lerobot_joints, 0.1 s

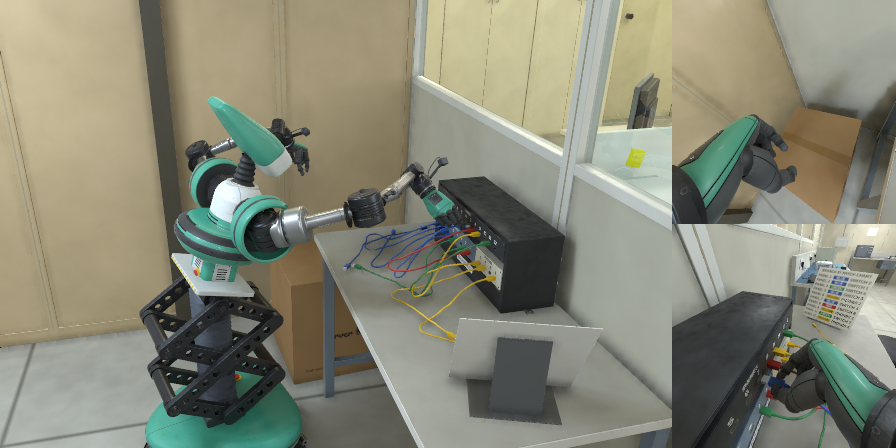R joints 128 35 -108 76 -124 102 -32, 707 -333 953, 54 -20 -81, -25 -96 7, 2, tips 18 33 124, 18 56 125, 7 45 63, -10 43 56, -22 42 51. L joints 107 88 -63 129 -109 92 -99, 490 345 962, 14 -17 -98, -76 -65 0, 14, tips 15 -27 124, 15 -68 126, 6 -43 74, -10 -40 66, -21 -39 59. Torso joints 117. Base. Camera -521 -1749 1776, 44 80 -41, 88 -48 0
{"right_j1.pos": 128.1, "right_j2.pos": 35.4, "right_j3.pos": -108.3, "right_j4.pos": 75.6, "right_j5.pos": -123.6, "right_j6.pos": 102.1, "right_j7.pos": -32.0, "right_grip.pos": 2, "right_thumb_x.pos": 18.4, "right_thumb_y.pos": 33.4, "right_thumb_z.pos": 123.9, "right_index_x.pos": 18.2, "right_index_y.pos": 56.3, "right_index_z.pos": 125.4, "right_middle_x.pos": 6.7, "right_middle_y.pos": 44.9, "right_middle_z.pos": 62.8, "right_ring_x.pos": -10.4, "right_ring_y.pos": 42.8, "right_ring_z.pos": 56.1, "right_little_x.pos": -21.8, "right_little_y.pos": 41.7, "right_little_z.pos": 50.6, "left_j1.pos": 106.6, "left_j2.pos": 88.0, "left_j3.pos": -63.0, "left_j4.pos": 128.7, "left_j5.pos": -108.5, "left_j6.pos": 92.5, "left_j7.pos": -98.9, "left_grip.pos": 14, "left_thumb_x.pos": 15.1, "left_thumb_y.pos": -26.6, "left_thumb_z.pos": 124.0, "left_index_x.pos": 15.1, "left_index_y.pos": -67.6, "left_index_z.pos": 125.6, "left_middle_x.pos": 6.5, "left_middle_y.pos": -43.1, "left_middle_z.pos": 74.3, "left_ring_x.pos": -10.1, "left_ring_y.pos": -39.9, "left_ring_z.pos": 65.8, "left_little_x.pos": -21.5, "left_little_y.pos": -38.5, "left_little_z.pos": 59.4, "t1.pos": 117.3, "forward.pos": 0.0, "left.pos": 0.0, "turn_left.pos": 0.0}

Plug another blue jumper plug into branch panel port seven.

{"right_j1.pos": 127.8, "right_j2.pos": 34.7, "right_j3.pos": -108.3, "right_j4.pos": 74.1, "right_j5.pos": -123.8, "right_j6.pos": 101.4, "right_j7.pos": -32.5, "right_grip.pos": 0, "right_thumb_x.pos": 21.4, "right_thumb_y.pos": 56.5, "right_thumb_z.pos": 114.8, "right_index_x.pos": 20.0, "right_index_y.pos": 34.5, "right_index_z.pos": 115.2, "right_middle_x.pos": 6.8, "right_middle_y.pos": 45.0, "right_middle_z.pos": 62.8, "right_ring_x.pos": -10.2, "right_ring_y.pos": 42.7, "right_ring_z.pos": 56.1, "right_little_x.pos": -21.1, "right_little_y.pos": 40.9, "right_little_z.pos": 51.0, "left_j1.pos": 106.6, "left_j2.pos": 88.0, "left_j3.pos": -63.1, "left_j4.pos": 128.6, "left_j5.pos": -108.5, "left_j6.pos": 92.4, "left_j7.pos": -98.9, "left_grip.pos": 14, "left_thumb_x.pos": 15.2, "left_thumb_y.pos": -26.4, "left_thumb_z.pos": 124.1, "left_index_x.pos": 15.0, "left_index_y.pos": -67.9, "left_index_z.pos": 125.5, "left_middle_x.pos": 6.4, "left_middle_y.pos": -43.2, "left_middle_z.pos": 74.5, "left_ring_x.pos": -10.1, "left_ring_y.pos": -39.9, "left_ring_z.pos": 65.5, "left_little_x.pos": -21.2, "left_little_y.pos": -38.5, "left_little_z.pos": 59.4, "t1.pos": 117.3, "forward.pos": 0.1, "left.pos": 0.0, "turn_left.pos": 0.0}
